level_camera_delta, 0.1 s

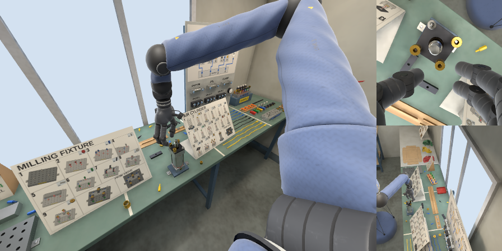R -100 407 485, 1 100 0, -42 0 -91, 42, tips 0 -33 176, 15 31 178, -15 31 178. Base. Camera 634, 0 57 82, 100 0 0

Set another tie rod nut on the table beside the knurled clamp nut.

R500499499500500500499t500500500i500500500m500500500 B500500500
